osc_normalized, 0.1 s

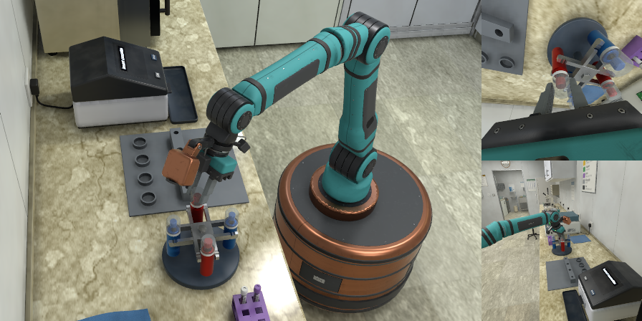R 755 394 158, 36 21 -91, -49 87 0, 31. Camera 1034 1313 1225, -27 -66 -70, -95 31 8

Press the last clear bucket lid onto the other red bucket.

[0.004, 0.004, -0.028, 0.000, 0.000, 0.000, 1.00]
